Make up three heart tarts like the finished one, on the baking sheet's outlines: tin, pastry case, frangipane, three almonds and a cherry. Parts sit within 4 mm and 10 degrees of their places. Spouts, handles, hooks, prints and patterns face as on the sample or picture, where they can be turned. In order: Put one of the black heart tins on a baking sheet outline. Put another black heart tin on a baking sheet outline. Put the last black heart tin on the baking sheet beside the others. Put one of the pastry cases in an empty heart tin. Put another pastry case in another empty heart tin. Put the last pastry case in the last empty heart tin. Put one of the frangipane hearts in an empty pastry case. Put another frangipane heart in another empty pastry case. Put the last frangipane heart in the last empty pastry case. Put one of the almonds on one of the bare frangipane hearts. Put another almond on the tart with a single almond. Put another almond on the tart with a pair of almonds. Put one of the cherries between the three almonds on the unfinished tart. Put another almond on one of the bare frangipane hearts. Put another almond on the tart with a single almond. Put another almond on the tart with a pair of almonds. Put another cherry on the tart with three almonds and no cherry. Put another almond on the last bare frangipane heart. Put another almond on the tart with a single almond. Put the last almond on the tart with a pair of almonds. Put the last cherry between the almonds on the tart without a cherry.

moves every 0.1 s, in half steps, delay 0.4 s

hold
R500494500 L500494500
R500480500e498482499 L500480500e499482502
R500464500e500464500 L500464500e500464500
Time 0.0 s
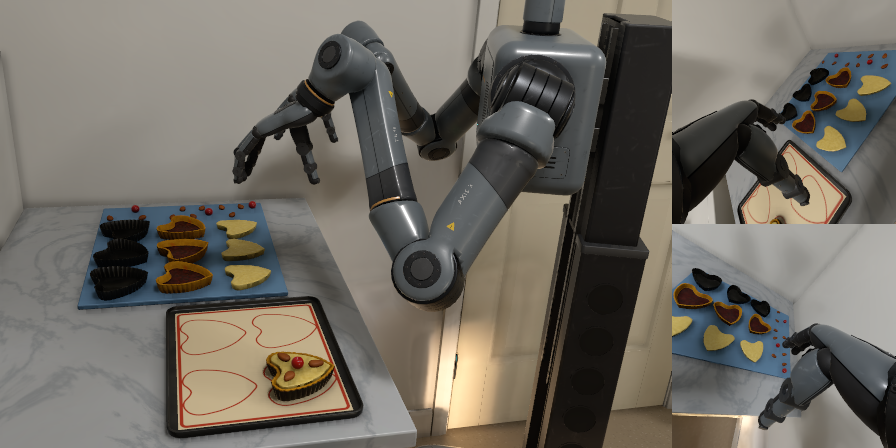C522 R489596606500600501401500514096t517487622i529606624m506607625r482607621e564606649 L480590525499600500599501485096t517513622i529394623m506393625r482393621e538608470

R500454500e500456500 L502454501e500454500
R502456501e500456500 L502454501e500456500
R500462500e504458502 L500462500e505458498
R500478500e505472503 L500478500e506472496
hold
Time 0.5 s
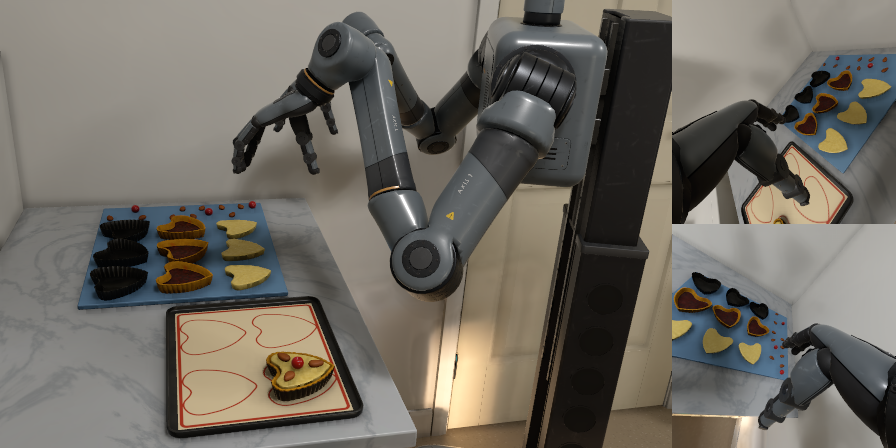C522 R489589606500600501401500514096t517487622i529606624m506607625r482607621e563599649 L480583525499600500599501485096t517513622i529394623m506393625r482393621e537602470

hold
hold
hold
hold
B496500500
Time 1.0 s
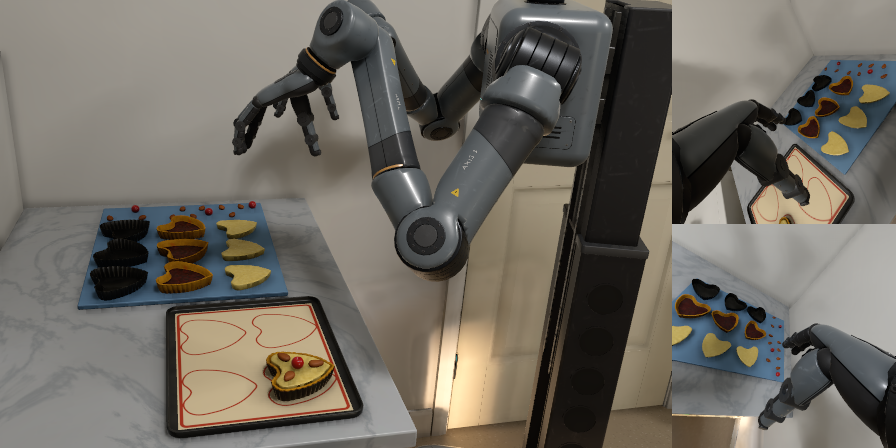C522 R489584606500600501401500514096t517487622i529606623m506607625r482607621e564593649 L480578525499600500599501485096t517513622i529394623m506393625r482393621e538596470

B484500500
B468500499
B455500499
B450500499
B451500499
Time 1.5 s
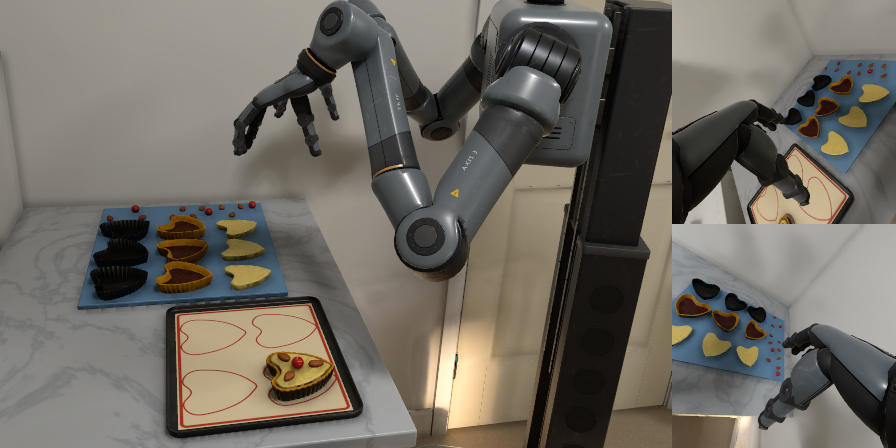C522 R490584606500600501401500514096t517487622i529606623m506607625r482607621e567593649 L482578525500600500599500485096t517513622i529394623m506393625r482393621e540596469

B460500499
L488506501 B474500499
hold
hold
hold
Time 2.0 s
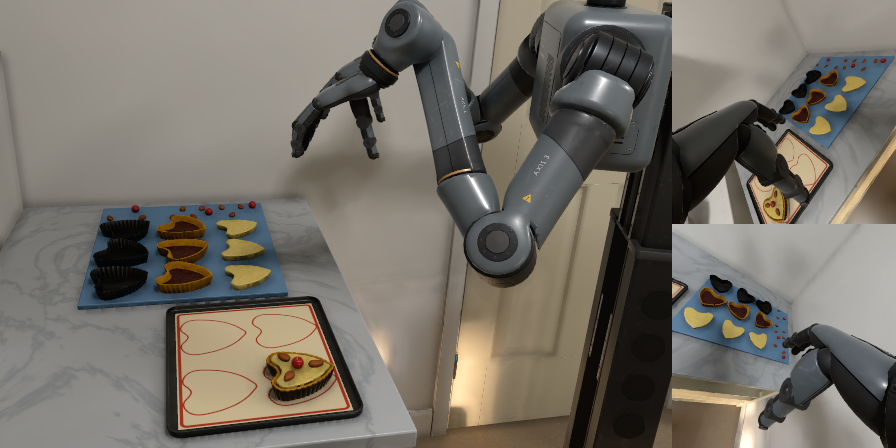C522 R515583602499600501401499514096t517487622i529606623m506607625r482607621e587593646 L506577521499600500599501485096t517513622i529394623m506393625r482393621e560596466

hold
hold
hold
R502502501
R500514500499498497500
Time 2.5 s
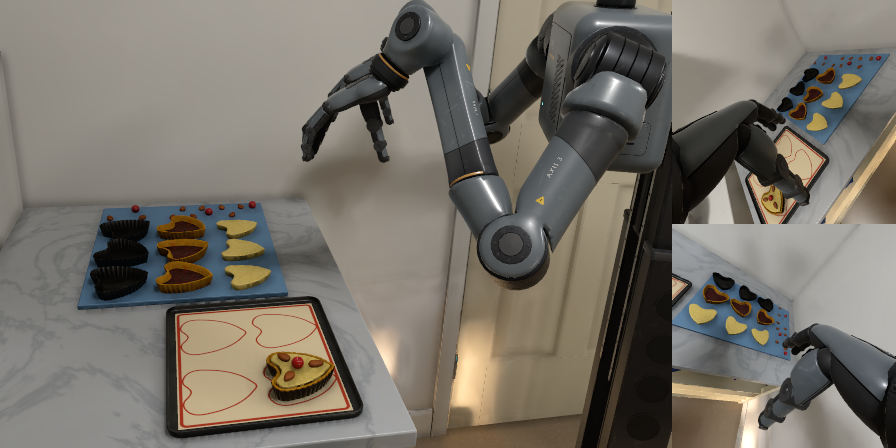C522 R517584602500600501401500515096t517487622i529606623m506607625r482607621e594593645 L508578521499600500599500485096t517513622i529394623m506393625r482393621e567596465

R504528500498498495500e519514493
R513540500499496493500e530522487
R522556499498494490500e544528485
R529570500494494489500e558532480
R535582501493494486500e571534475
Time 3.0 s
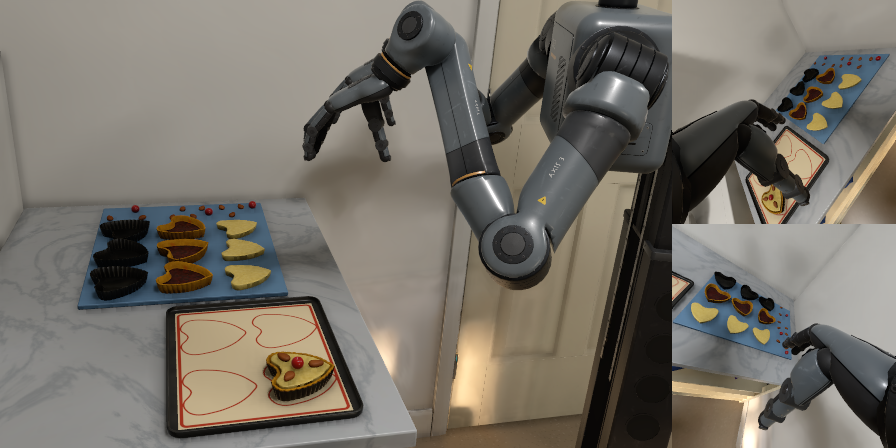C522 R518586602501600500401501514096t517487622i529606623m506607625r482607621e594594645 L509578521499600500599501485096t517513622i529394623m506393625r482393621e567596465

R544594500494492484500e580532471
R554600498494492484500e591530465
R565604497492492483500e601526458
R577604496493492481500e608518453
R586604496493494481500e610508447
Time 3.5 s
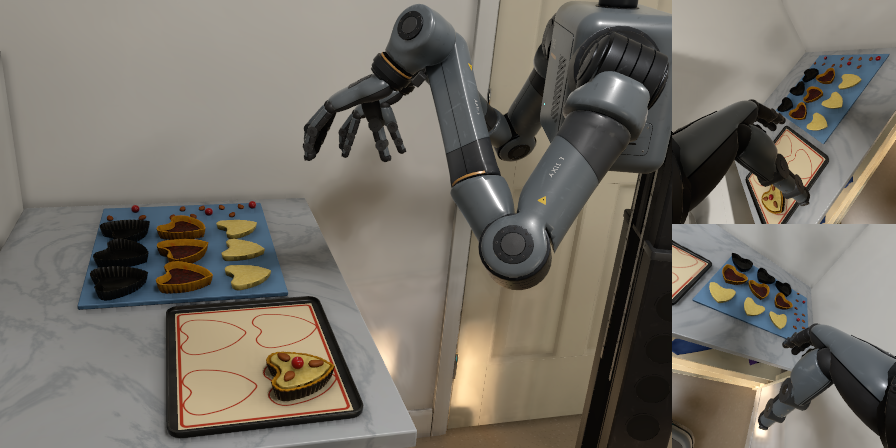C522 R527606602514599496401514507096t517487622i529606623m506607625r482607621e612603638 L509578521499600500599501485096t517513622i529394623m506393625r482393621e567596465

R593602494492494483500e614498445
R600596493494494484500e614488440
R604586493494496484500e605478439
R608578490495496482500e599468438
R606568490496496485500e589462440
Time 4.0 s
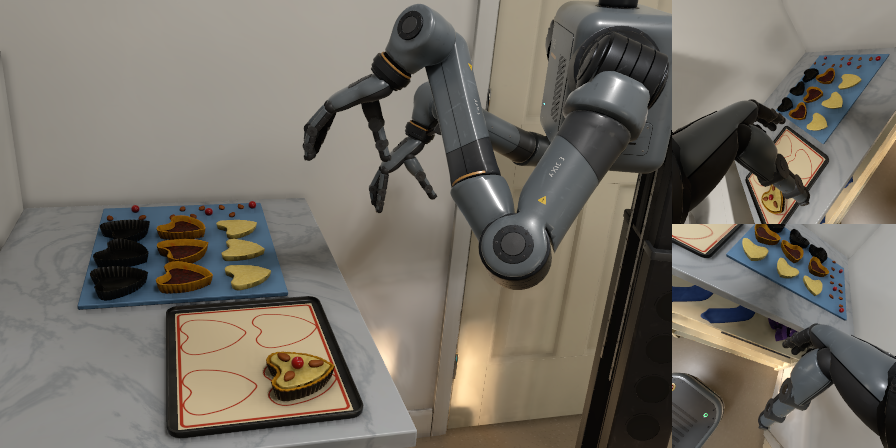C522 R546631600528595491404528500096t517487622i529606623m506607625r482607621e635607629 L509578521499600500599501485096t517513622i529394623m506393625r482393621e567596465

R602556490498498486500e580456440
R596546492500498487500e568456443
R588538490499498488500e558456450
R579532492498498490500e546458457
R565522493500500491500e536464464
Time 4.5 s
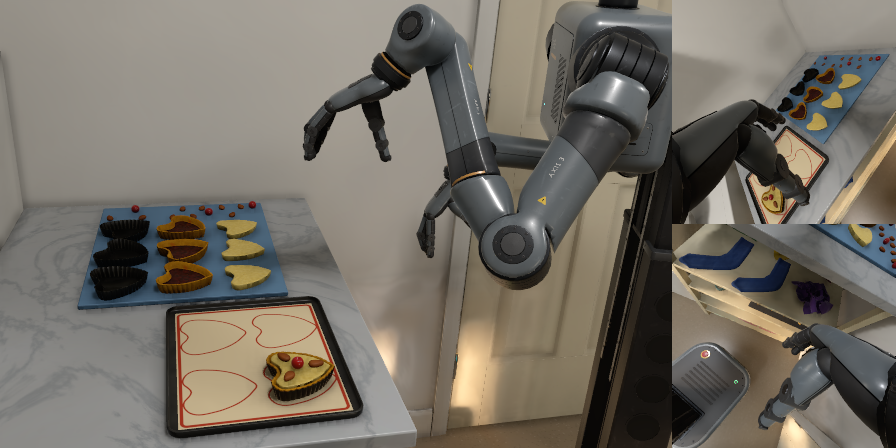C522 R578653598543589488410543494096t517487622i529606623m506607625r482607621e667598609 L509578521499600500599501485096t517513622i529394623m506393625r482393621e566596465

R551516495501500494500e526470472
R535510496500498496500e516480481
R519504498
R507502499501500498500
hold
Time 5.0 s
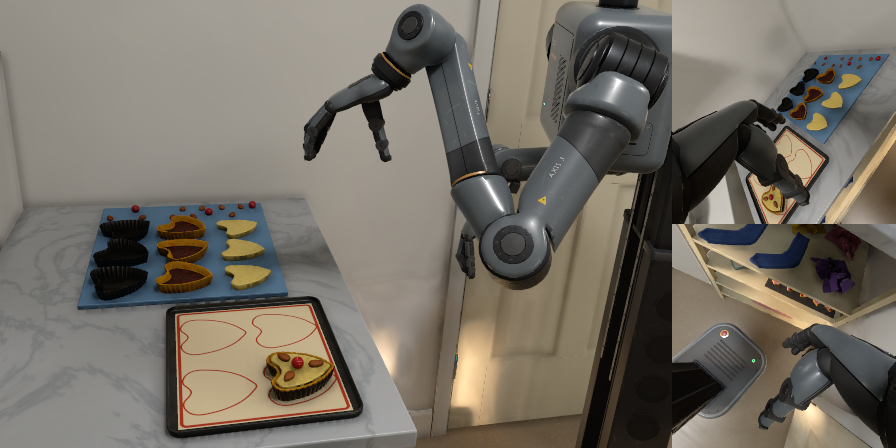C522 R596661596550586487413550493096t517487622i529606623m506607625r482607621e678589599 L509578521499600500599501485096t517513622i529394623m506393625r482393621e566596465

hold
hold
L496502498
L484506492500498500500
L462512482500492500500
L436520466501488498500
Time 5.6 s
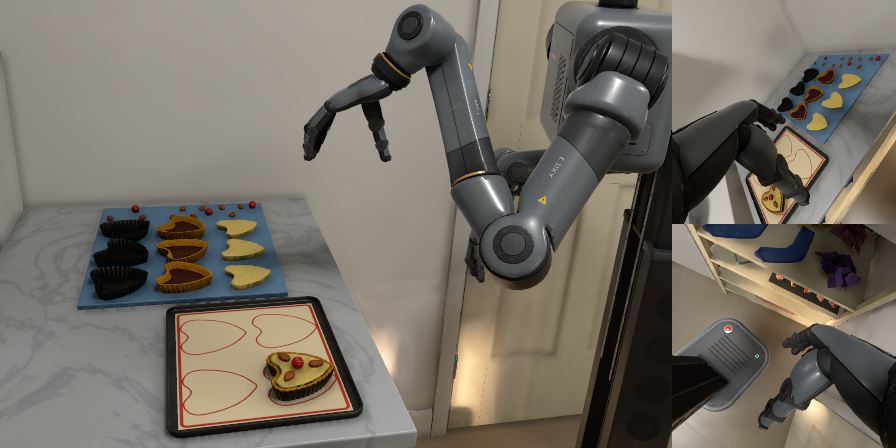C522 R600662595552585488414551493096t517487622i529606623m506607625r482607621e680585597 L509578521499600500599501485096t517513622i529394623m506393625r482393621e567596465

L413530449503484499500
L397540428502480501500e503498493
L390550405502476501500e505500494
L391558384502474501500e505498489
L397564365499474502500e507496485
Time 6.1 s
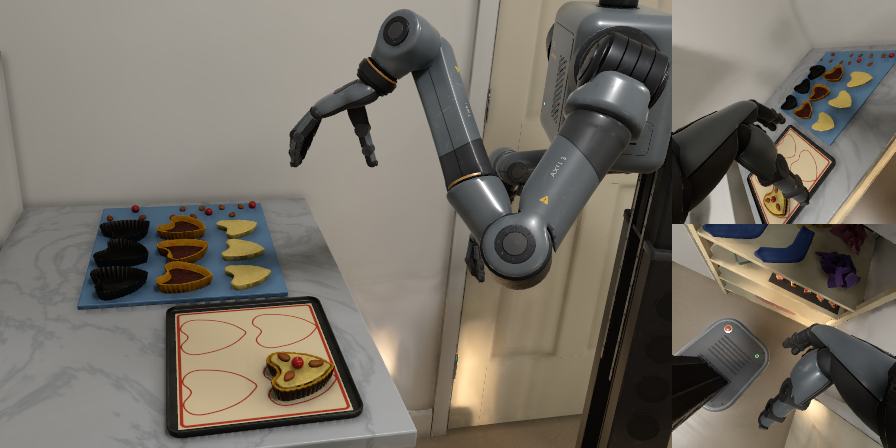C522 R600662595552585488414551493096t517487622i529606623m506607625r482607621e680586597 L499581516500600500600500491096t517513622i529394623m506393625r482393621e566595464

L409568353499474502500e507496485
L426570349499474502500e507496485
L447570352497476503500e508498488
L465564365497478503500e509498491
L479554387497482501500e506498492
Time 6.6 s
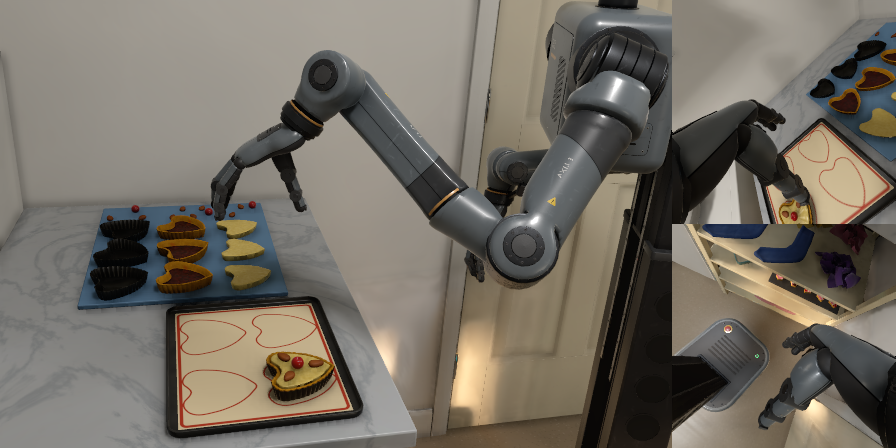C522 R600662595552585488414551493096t517487622i529606623m506607625r482607621e680586597 L471595487501600502599499513096t517513622i529394623m506393625r482393621e567594461

L490540416497488501500e503498493
L496526447497492501500
L497510477
hold
hold
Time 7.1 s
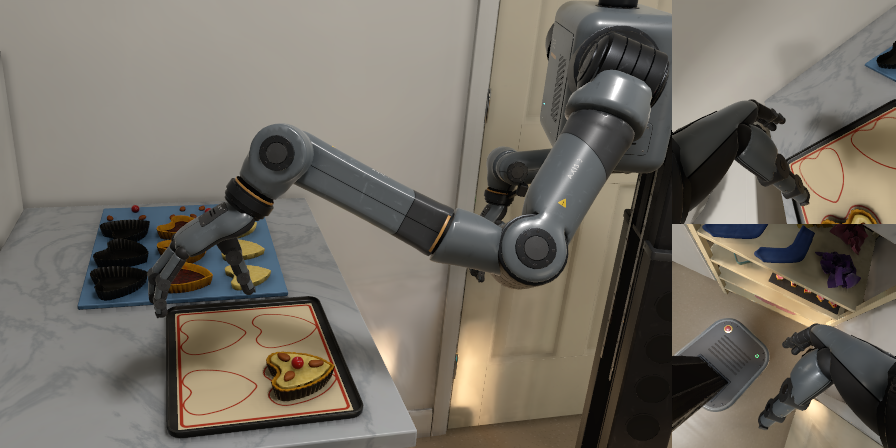C522 R600662595552585488414551493096t517487622i529606623m506607625r482607621e680586597 L460612452501600501595499532096t517513622i529394623m506393625r482393621e568593459

L502500501
hold
B500500495
B500500484
B500500469
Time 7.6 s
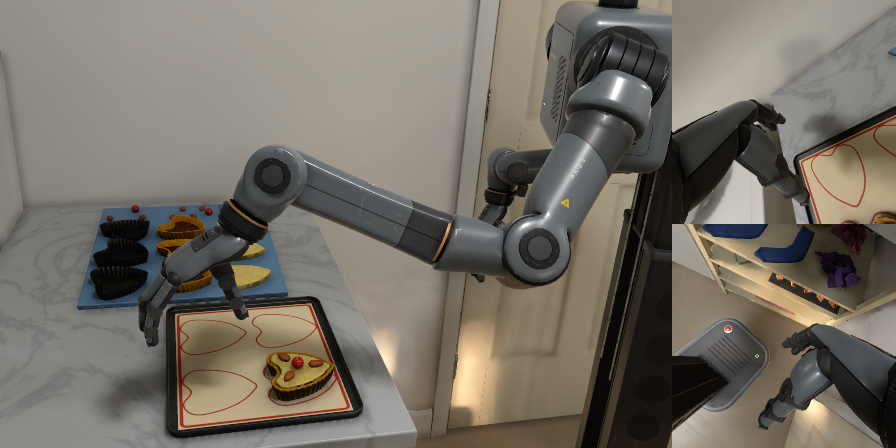C522 R600662595552585488414551493096t517487622i529606623m506607625r482607621e680586597 L459614447500600500594500534096t517513622i529394623m506393625r482393621e568593458

L497500505 B500500455
B500500444
B500500436
L499500502 B500500430
R502500501 B500500426
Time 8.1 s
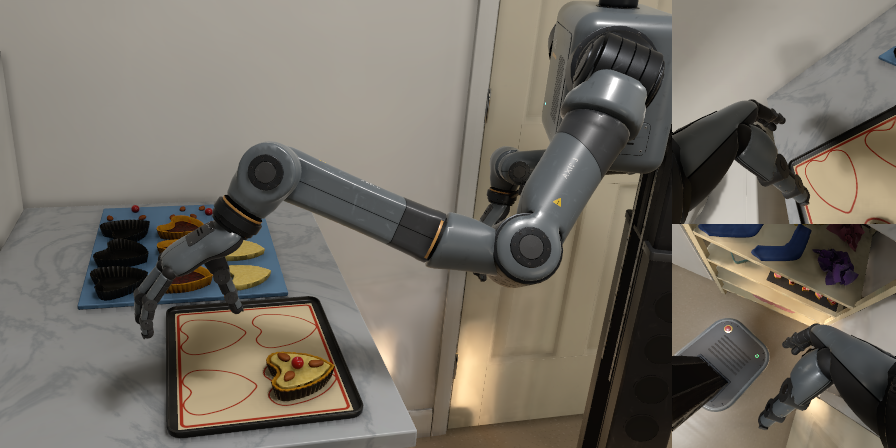C522 R603661597551585485414551498096t517487622i529606623m506607625r482607621e684586593 L454614457500600500596500528096t517513622i529394623m506393625r482393621e562593463

L501498503 B500500424
B500500426
B500500431
B500500439
L499500497 B500500449
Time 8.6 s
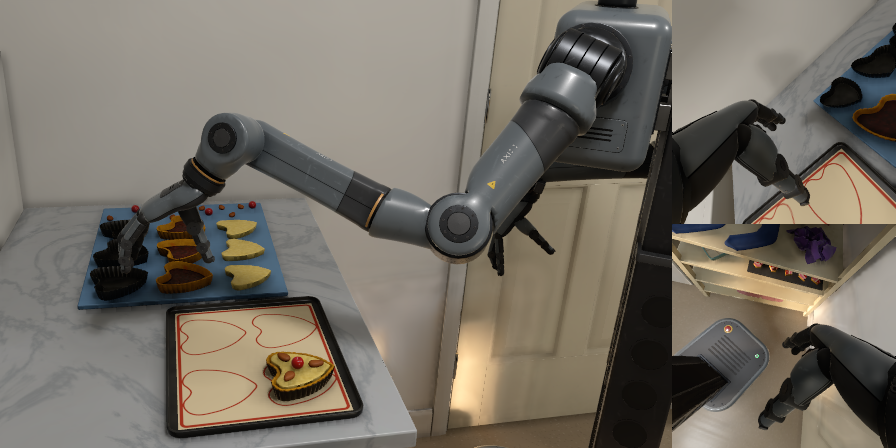C522 R617662602546585473416551519096t517487622i529606623m506607625r482607621e695585577 L437614505500600500600500504096t517513622i529394623m506393625r482393621e542593484

B500500461
L500500496 B500500474
R498498499 B500500489
L500500496 B506500498
R498500499 L500500496 B517500502
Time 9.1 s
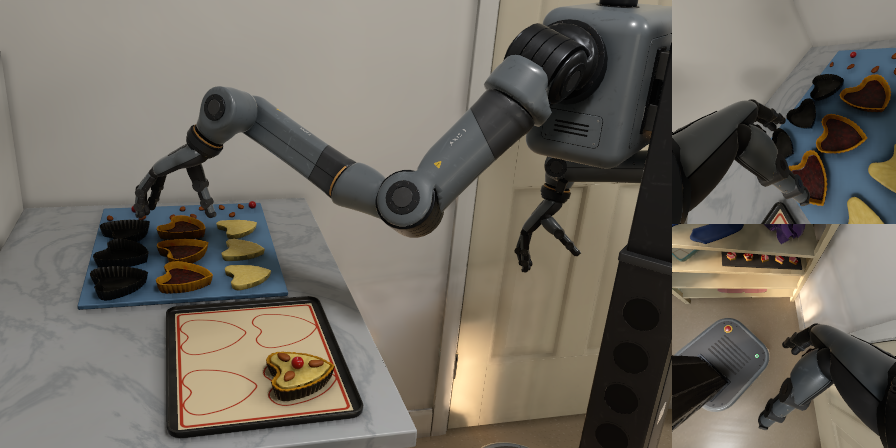C522 R630662604538585463423551538096t517487622i529606623m506607625r482607621e700585563 L433614550500600500598500481096t517513622i529394623m506393625r482393621e531593504

B531500501
R495502506498500499500 B543500501
B553500500
B559500500
B562500499
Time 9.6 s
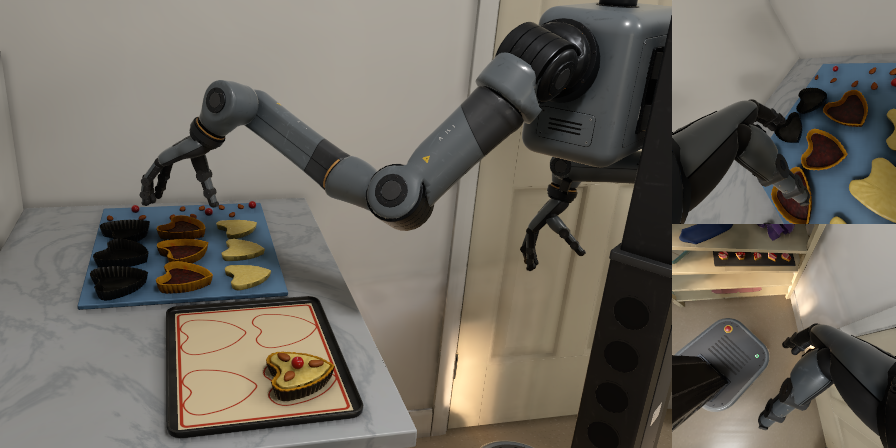C522 R629661606537585462424551540096t517487622i529606623m506607625r482607621e695585566 L431613558500600500597500477096t517513622i529394623m506393625r482393621e526593510

B561500499
B555500500
B547500500
B537500500
B524500500
